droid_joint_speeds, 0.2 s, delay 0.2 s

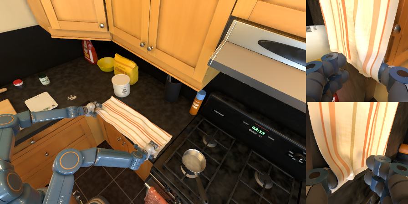R joints -53 96 -74 97 141 39 -85, 648 -59 950, 74 8 -67, 67 7 74, 24, tips 0 -23 116, 15 23 118, -15 23 118. L joints -103 -72 -114 92 -137 25 54, 596 473 945, 80 9 -59, -59 -6 -81, 32, tips 0 30 117, 15 -25 117, -15 -24 118. Torso joints 270. Camera 296 -293 1870, 53 41 -74, 67 -74 8

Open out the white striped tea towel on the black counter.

[-0.12, 0.02, 0.00, 0.23, 0.11, 0.11, -0.08, 0.78, 0.000, 0.000, 0.000, 0.000, 0.000, 0.000, 0.000, 0.000, 0.000, 0.19, -0.01, 0.08, 0.22, -0.11, 0.06, 0.03, 0.75, 0.000, 0.000, 0.000, 0.000, 0.000, 0.000, 0.000, 0.000, 0.000, 0.000]
